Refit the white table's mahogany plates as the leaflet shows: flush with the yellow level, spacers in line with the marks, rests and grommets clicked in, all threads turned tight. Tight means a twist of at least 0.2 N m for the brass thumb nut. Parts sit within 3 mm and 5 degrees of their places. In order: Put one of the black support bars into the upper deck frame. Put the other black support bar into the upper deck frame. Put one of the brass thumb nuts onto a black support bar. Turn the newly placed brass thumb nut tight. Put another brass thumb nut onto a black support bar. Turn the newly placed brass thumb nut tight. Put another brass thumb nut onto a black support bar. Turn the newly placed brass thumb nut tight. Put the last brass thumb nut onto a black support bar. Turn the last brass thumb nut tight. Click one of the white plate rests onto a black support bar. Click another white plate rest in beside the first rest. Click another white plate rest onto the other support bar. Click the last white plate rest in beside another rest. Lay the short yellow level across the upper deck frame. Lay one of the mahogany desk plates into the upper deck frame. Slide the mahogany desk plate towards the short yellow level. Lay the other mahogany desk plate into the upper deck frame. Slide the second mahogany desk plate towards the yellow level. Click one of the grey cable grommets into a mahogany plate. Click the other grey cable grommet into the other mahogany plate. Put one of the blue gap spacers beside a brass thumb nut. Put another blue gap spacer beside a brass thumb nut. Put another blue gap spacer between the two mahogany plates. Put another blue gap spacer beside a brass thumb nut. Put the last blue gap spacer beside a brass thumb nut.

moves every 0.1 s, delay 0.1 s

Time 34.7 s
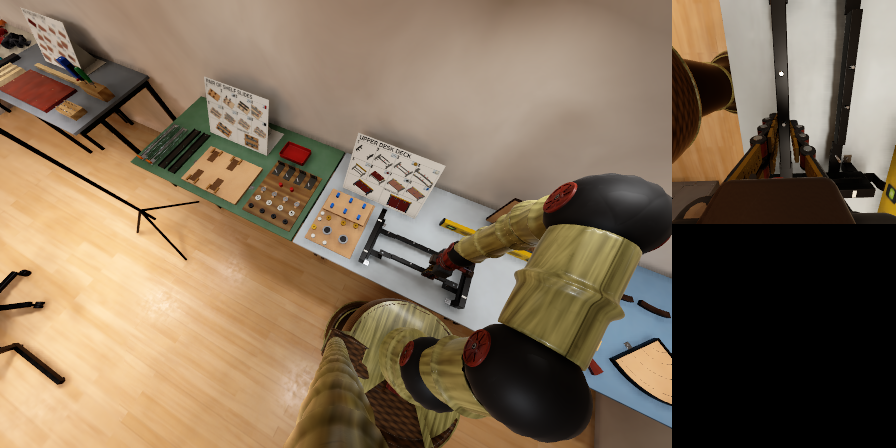C566 R602736298500600500544500590017e591562279

R495516500
R498511499
R500505499
hold
R500498499
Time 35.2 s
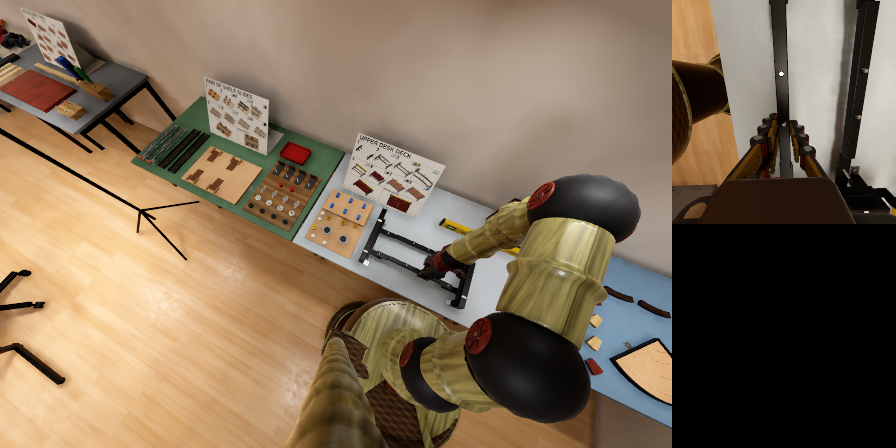C566 R601743298500600500544500590017e592570284

hold
R500499499
R500503499
R500507499
R500509499
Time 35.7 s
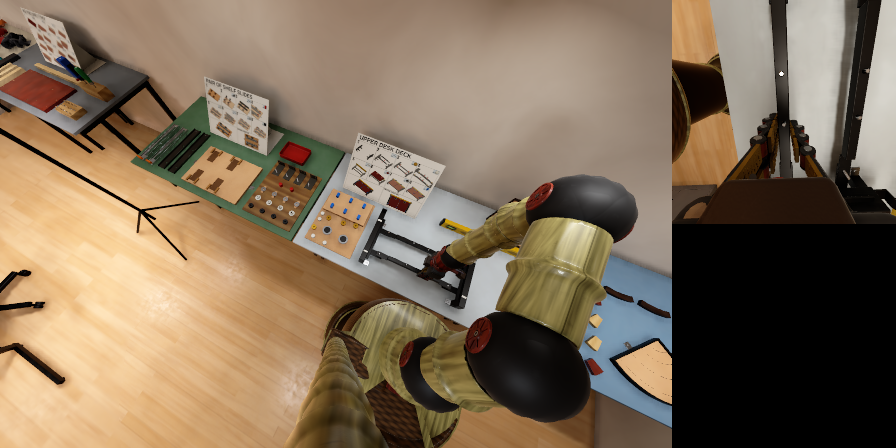C566 R601744298500600500544500590017e593571285

R500508498
R500504498
hold
hold
hold
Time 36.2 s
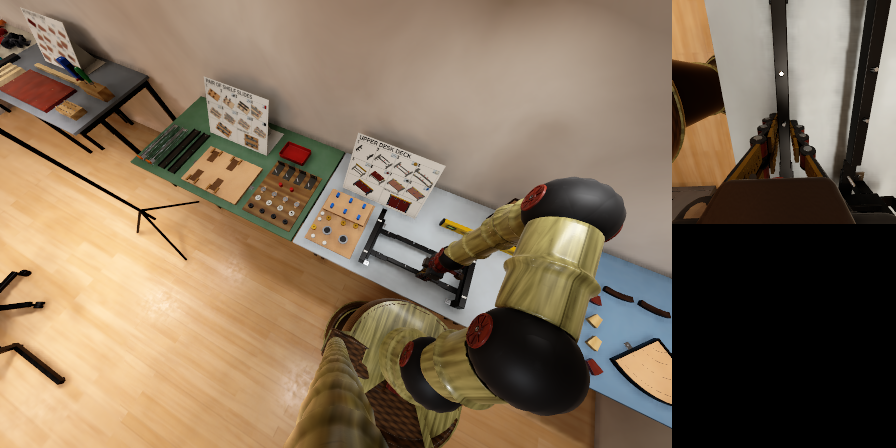C566 R601747298500600500544500590017e593574286

R500499499500500500523
hold
hold
hold
hold
hold
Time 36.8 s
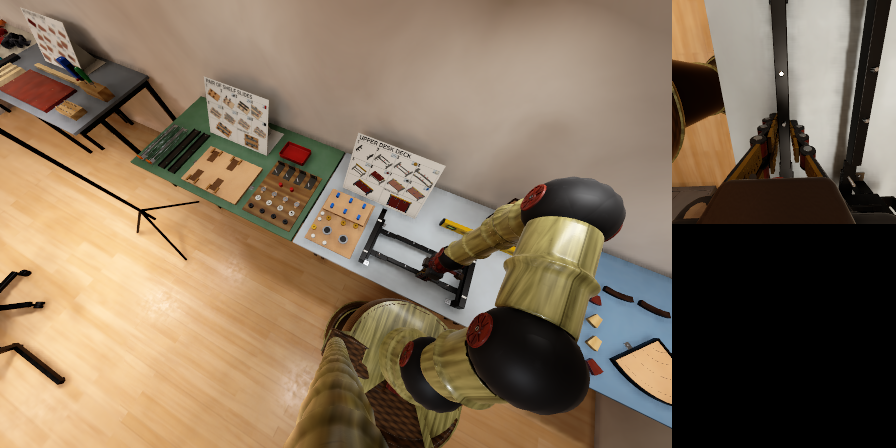C566 R601747298500600500544500590017e594574286

hold
hold
hold
hold
hold
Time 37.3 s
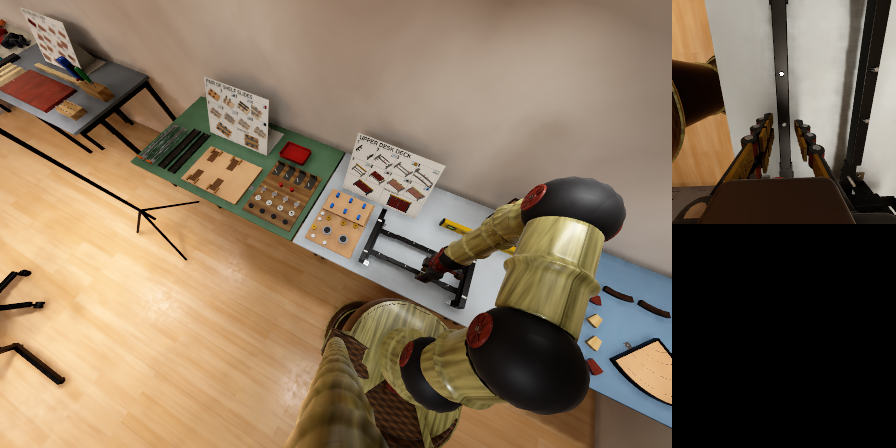C566 R601747298500600500544500590039e594574286

hold
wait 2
R500489499
R499478500500498500500e491483490
R494467504500493500500e482474483
R485464508500487500497e474473484
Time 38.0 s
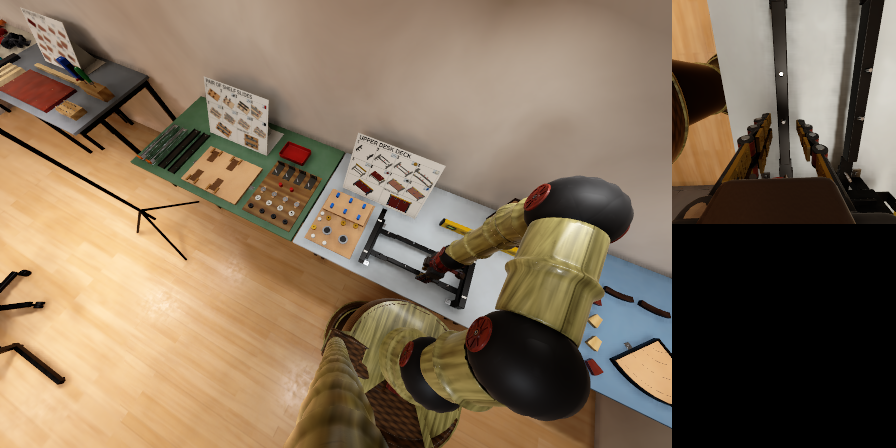C566 R601743298501600500543499590040e592570284

R469471522500483500500e466480498
R454483534499480501500e461490513
R444493541499480501500e460501523
R441498543500480501500e460504523
R441499543501480501500e461507522
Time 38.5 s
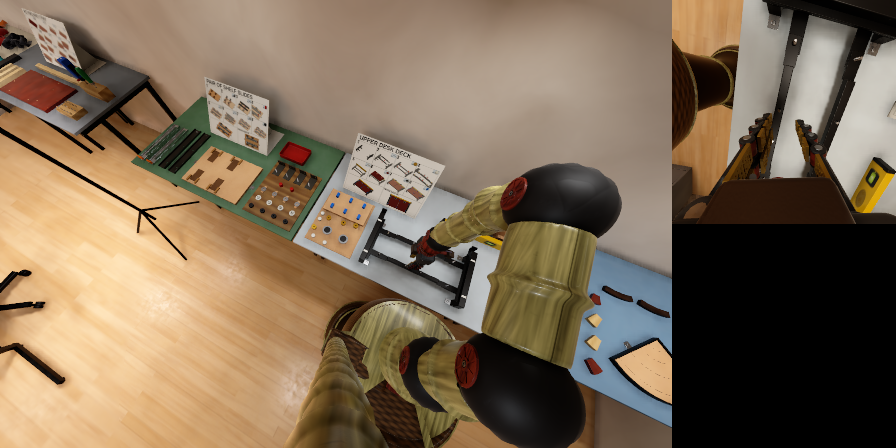C566 R584732311501600499516500599037e575562285

R442499541501480502500e462508521
R442498541501481502500
R442498541500481502500
R442499542500481502500
R442499542501481502500
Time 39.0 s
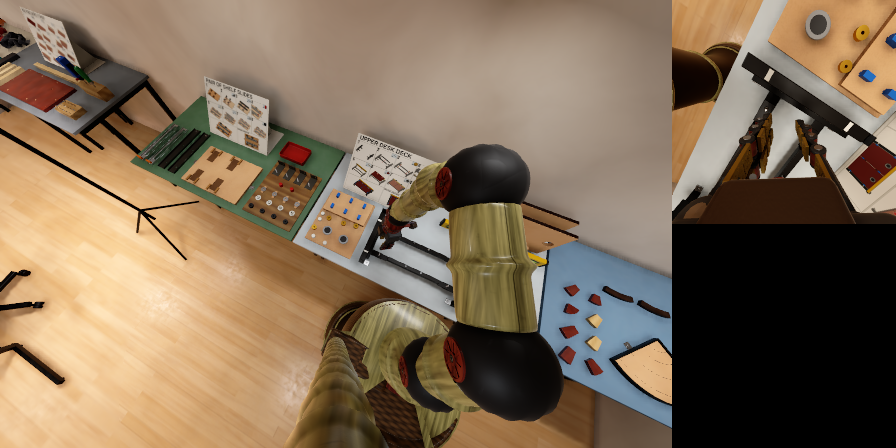C566 R556732332501600499482501598037e555565293

R442500541501481501500
R442499542501480501500
R444502540500480501500
R448507538500480502500
R460516529501482502500
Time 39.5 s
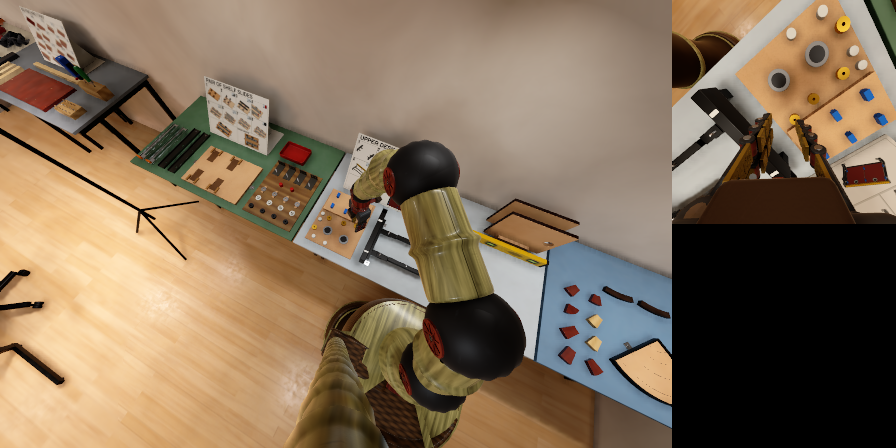C566 R527732353502600499449501586037e538572301

R473523519501485502500
R488525507501489501500
R496520502501493501500
R500511498501496501500
hold
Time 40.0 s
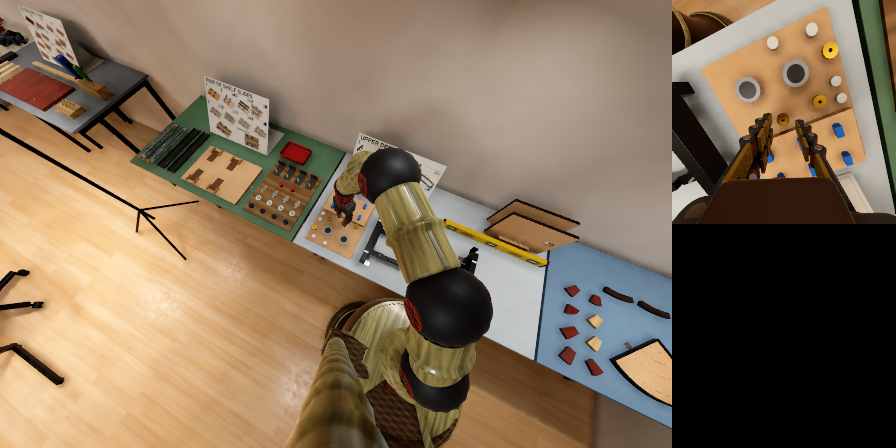C566 R515742362501600499431501572037e531584308

hold
hold
hold
hold
hold
hold
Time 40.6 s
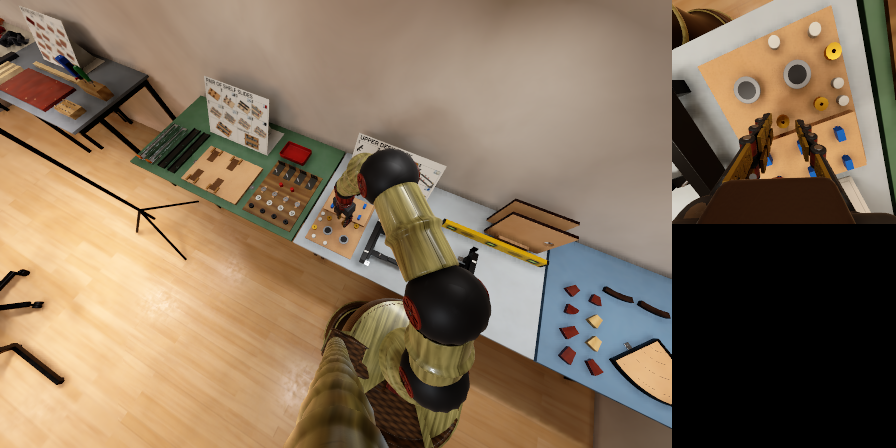C566 R515744362500600500430500571037e531585309

hold
hold
R501498498
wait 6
R502505500
R504512500
R504517500
R503517500
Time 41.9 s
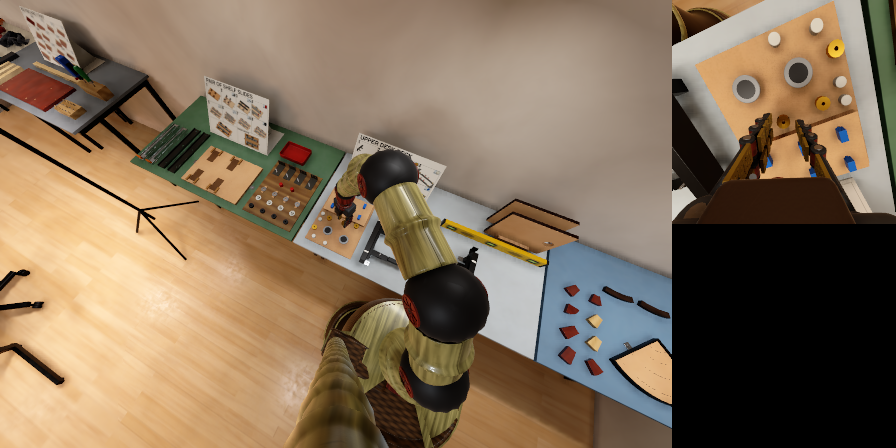C566 R515746362500600500430500571037e531587310

R502516499
R502512498
R501506498
hold
hold
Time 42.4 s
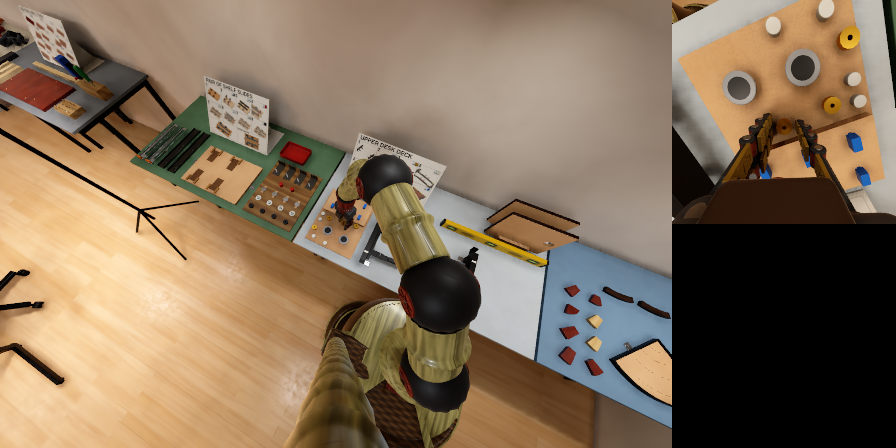C566 R516754362500600500430500571037e531593312

R501498499500500500463
hold
hold
hold
hold
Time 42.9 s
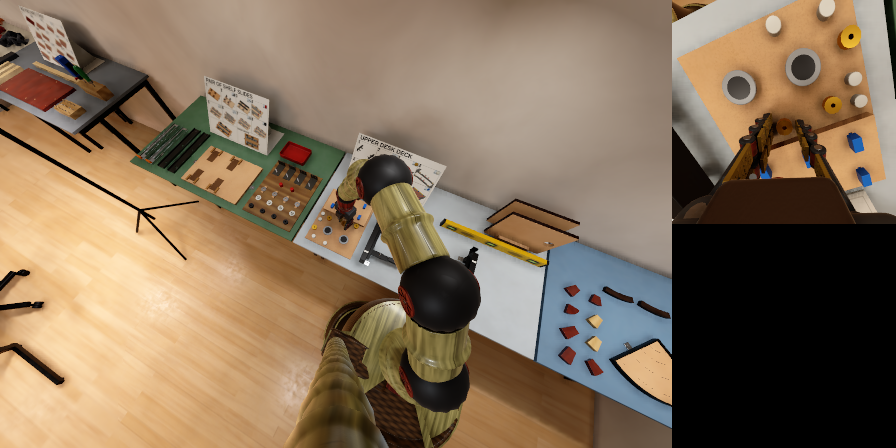C566 R516754362500600499430500571035e531593312

R500498498
hold
hold
hold
hold
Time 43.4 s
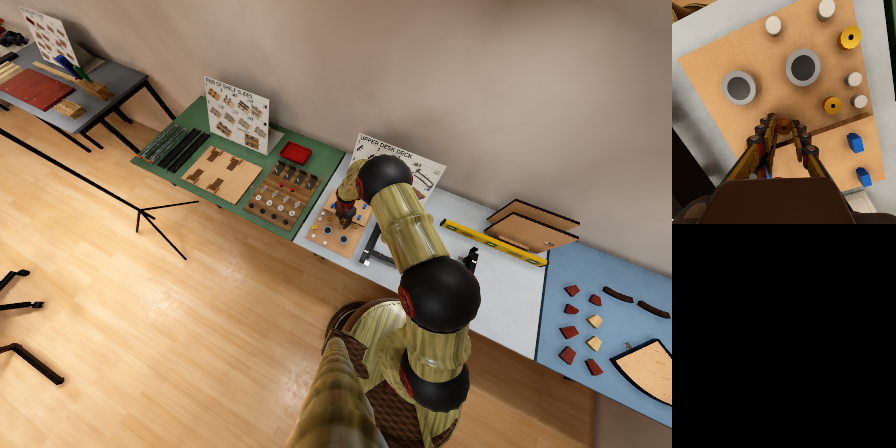C566 R516754362500600500430500571023e531593312

hold
hold
R500488499
R501477499500499500500
R501462499500497500500
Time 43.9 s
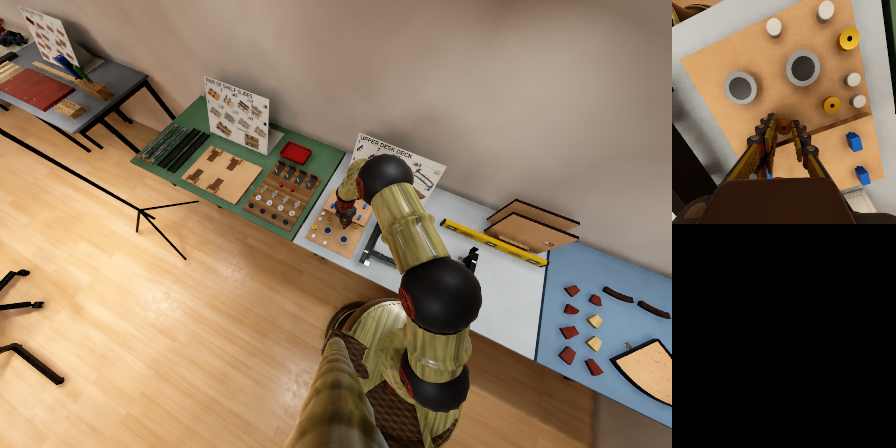C566 R516752362500600500430500571023e531592312

R505455496500495500500
R522456490500495500500
R543464481500497500500
R558478475500500500500
R565488473500502499500
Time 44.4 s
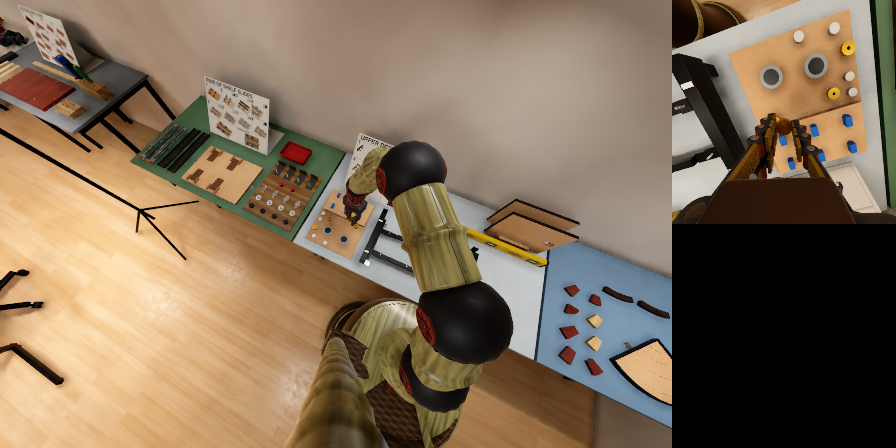C566 R525734359500600501425499566023e538575304

R566496472499503499500
R566498472499503499500
R566499472499503499500
R567499471500504499500
R567499471500504499500
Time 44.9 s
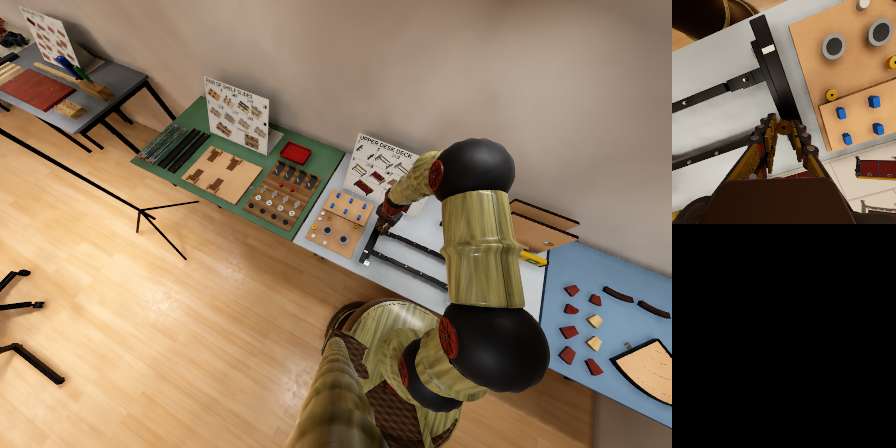C566 R560732344499600500429499570023e557568298

R567498471500505498500
R567499471499505498500
R567499471499505499500
R567499472500505499500
R567499472500506499500
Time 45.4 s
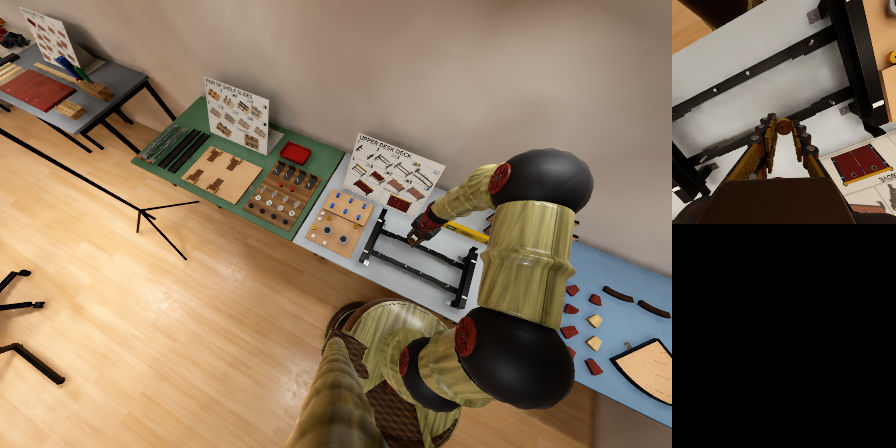C566 R593732331499600500435499576023e578566292

R567499472499506498500
R567499472499506498500
R566500472499506498500
R562502473500505499500
R552507477500504499500
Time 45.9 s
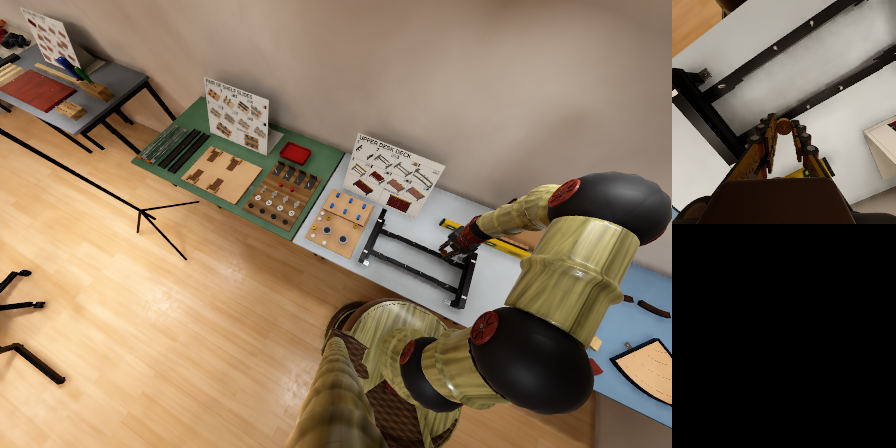C566 R626732317499600500443499582023e597567283

R541511483
R522516490499500499500
R508516497
R500511500499499498500
hold
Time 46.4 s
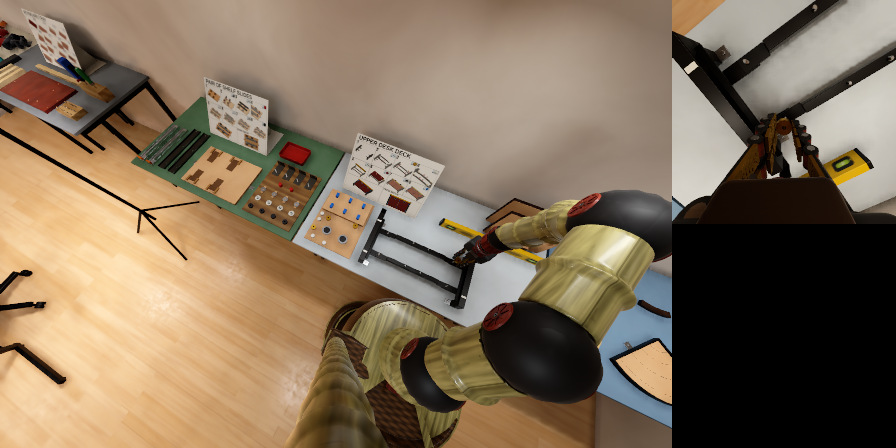C566 R639739312499600500445500583023e609574280

hold
hold
hold
hold
R499499501
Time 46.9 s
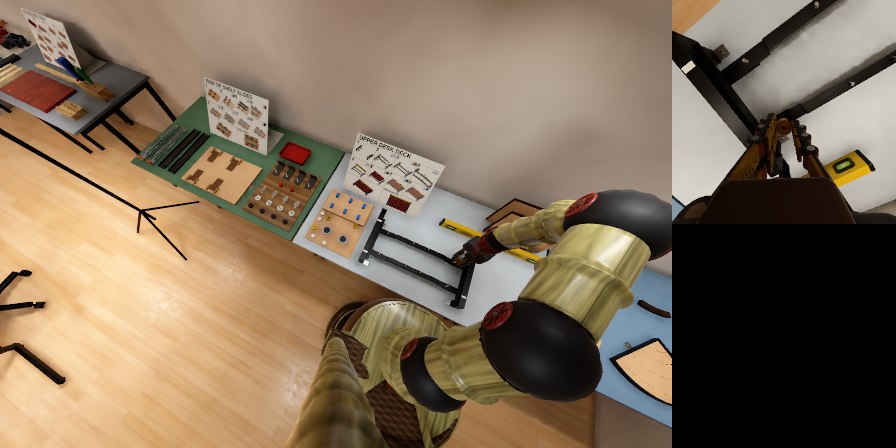C566 R640740312500600500444500583023e609574281

R498499501
hold
hold
hold
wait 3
R500505500
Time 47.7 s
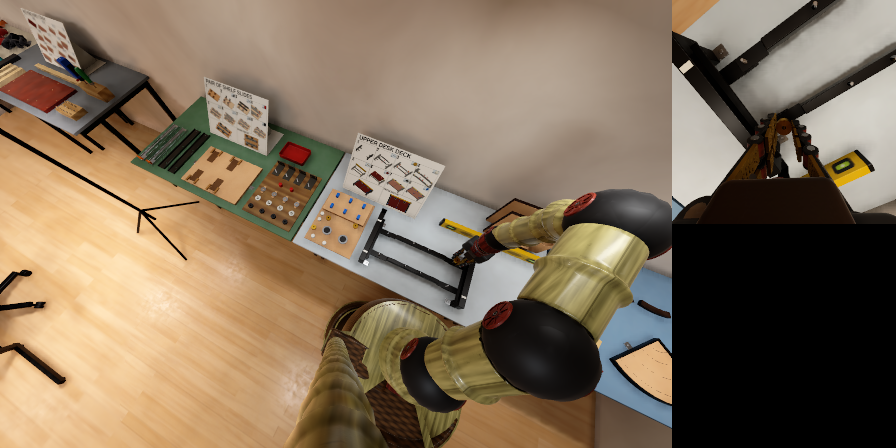C566 R639740312500600500444500583023e609575281

R500511500
R500514499
R500511499501500500500
R499506499
hold
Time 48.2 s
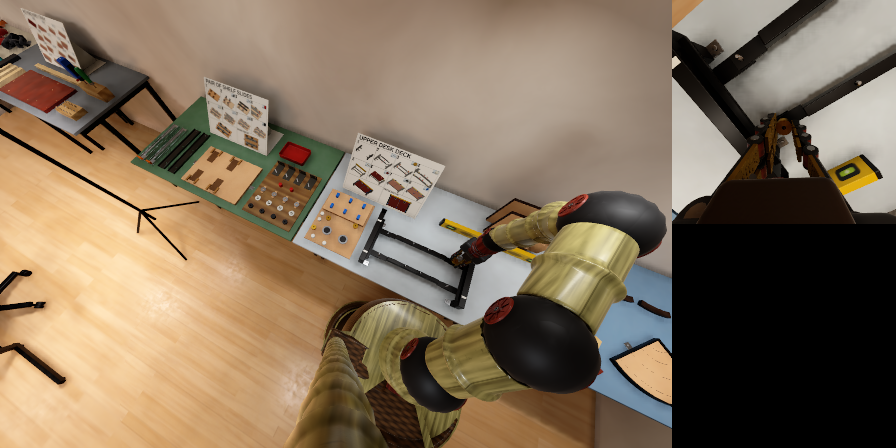C566 R640745312500600500444500583023e611579283

hold
R500500499500525500500
R500500499500550500500
R499500499500562500500
R499500500501563500500
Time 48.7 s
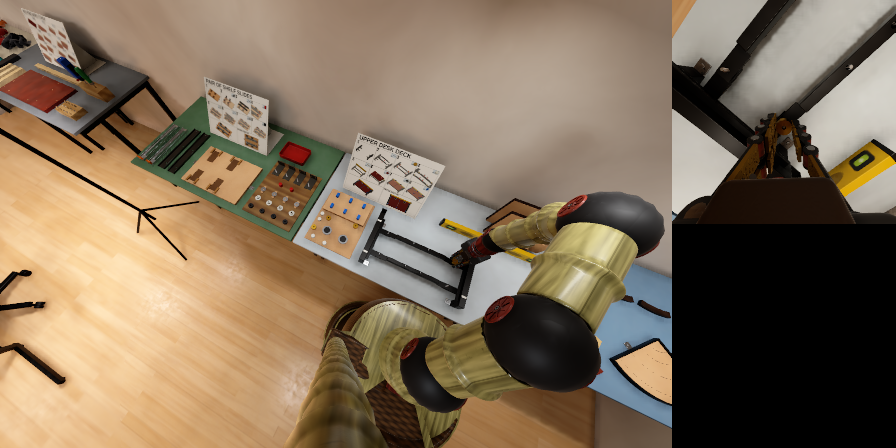C566 R640745312500600500474500597023e612579283

R499499500501564500500
R499499500501565500500
R500499500501564500500
R500499500501564500500
R500499500501564500500
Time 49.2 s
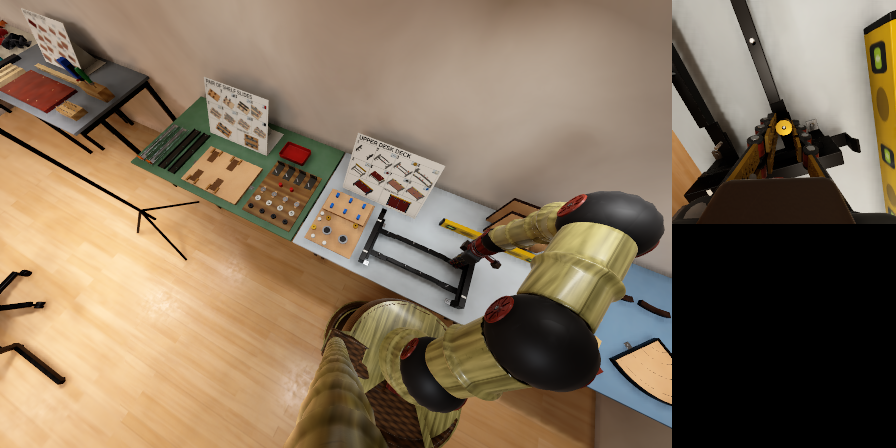C566 R640746312500600500567500574023e611579284

R500499500501564500500
R500499500501564500500
R500499500501564500500
R500499501501564500500
R500499500501564500500
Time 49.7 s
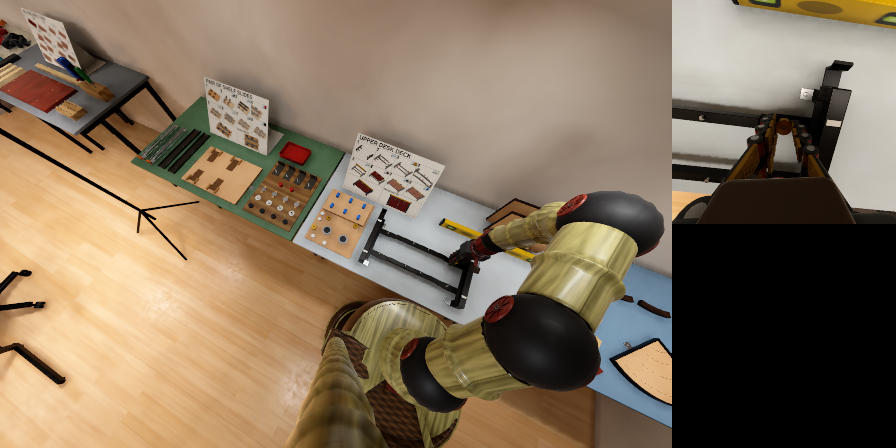C566 R640746312500600499592500461023e612579284

R501499500501564500500
R501499500501565500500
R501499500501565499500
R501499500501564499500
R501499500501564500500
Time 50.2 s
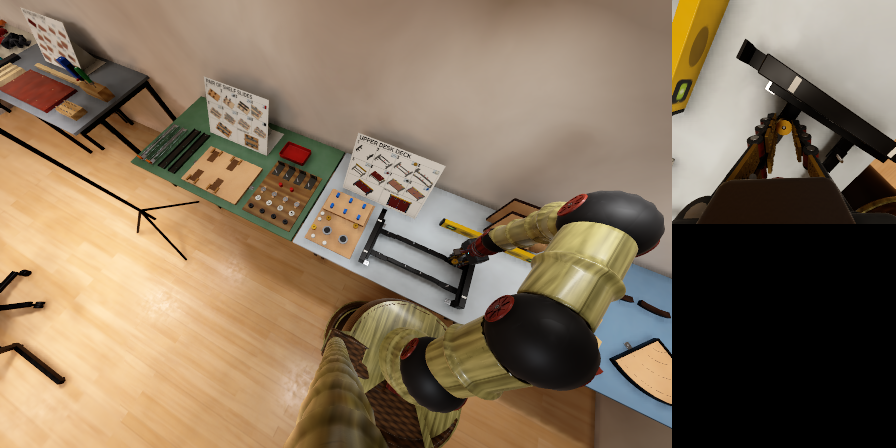C566 R640746312500600499505499400023e612579284

R501499500501564500500
R501499499501564499500
R501499499501564499500
R501499499501564500500
R501499499501564500510
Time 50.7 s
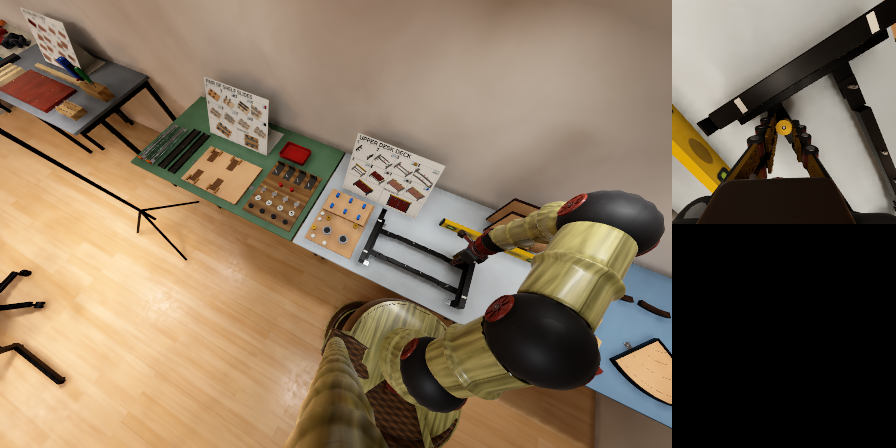C566 R640746312500600500412500452023e612579284

R500499499500564499509
R500499499500560499500
R500499499501539500500
R499498498501516500500
R499498499
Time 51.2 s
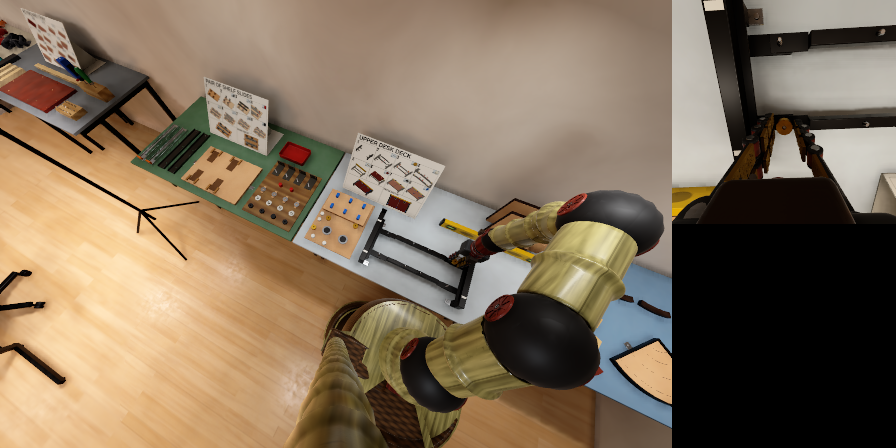C566 R640746312500600500412500548032e612579284

hold
hold
hold
R499498498500475500500
R498497498500450500500
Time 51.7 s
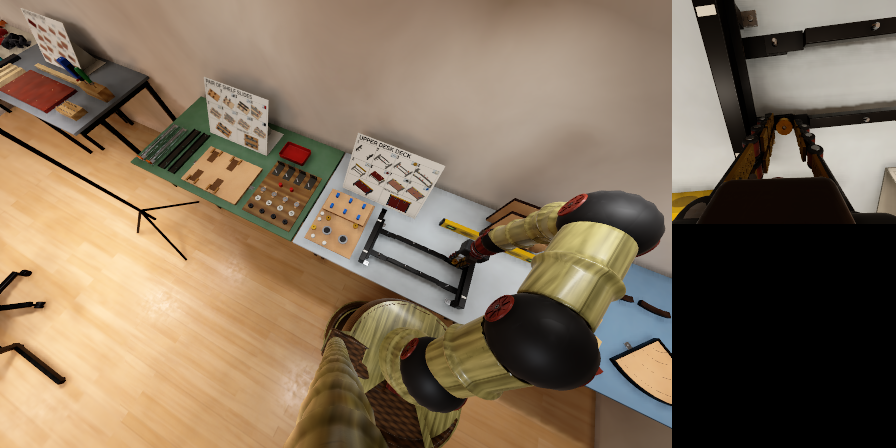C566 R640746313500600500413500550032e612579284

R499498498500437500500
R499498499500437499500
R499499499500437499500
R499498499499437499500
R500498499499436500500
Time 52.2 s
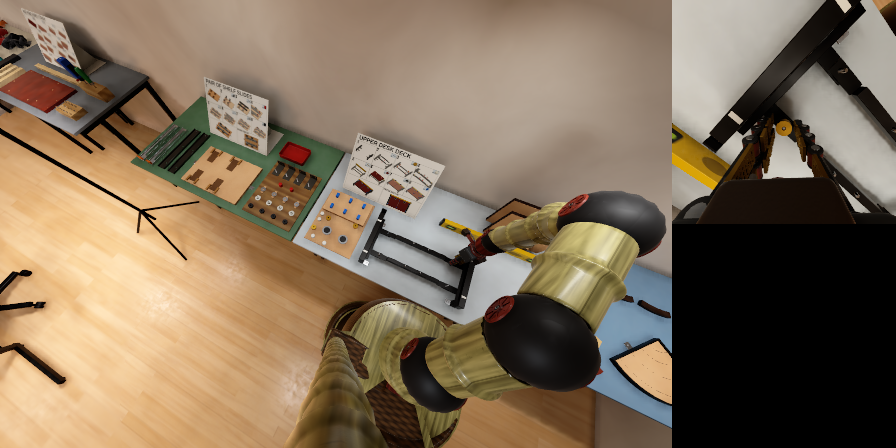C566 R639746312500600500411500454032e611579283

R500498500500436500500
R499499500500437500500
R499499499500437500500
R499498499500437500500
R499498499500437499500
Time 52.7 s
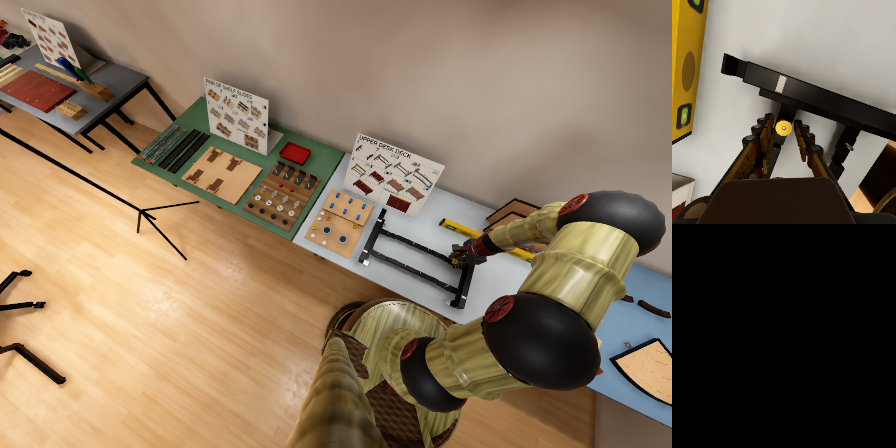C566 R639746312500600500503500400032e612579283

R499498499500437499500
R499499499499436499500
R500498500499436500500
R499499500500437500500
R500498499500437500500
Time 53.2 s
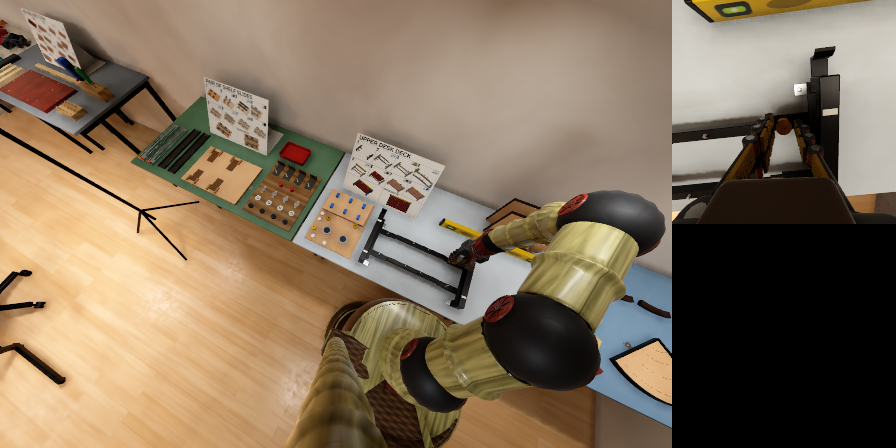C566 R639746312500600500591500460032e612579284

R499499498500437499500
R499498499500437499500
R499498499500437500500
R499498500500436500500
R500499500500436499500
